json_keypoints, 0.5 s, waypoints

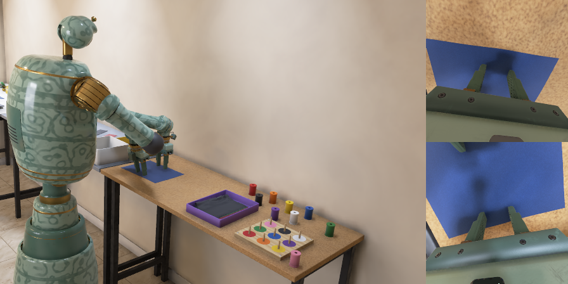R 418 8 -1, 22 2 -98, 9 -100 0, 46. L 542 21 7, 0 -1 -100, 10 -100 1, 45. Base. Camera -605 -1734 754, 62 74 -28, 78 -62 8
{"right": {"points": [391.8, 5.7, 116.1, 415.1, 41.3, -1.0, 421.2, -24.8, -1.0]}, "left": {"points": [541.8, 21.3, 127.0, 544.8, -11.6, 7.2, 538.6, 52.7, 6.8]}, "base": [0.0, 0.0, 0.000]}

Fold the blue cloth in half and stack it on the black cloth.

{"right": {"points": [393.8, 4.8, 119.6, 415.3, 40.1, 2.4, 423.0, -24.4, 2.4]}, "left": {"points": [545.4, 26.9, 125.2, 550.2, -5.6, 5.4, 541.3, 58.3, 5.0]}, "base": [0.0, -0.1, 0.000]}
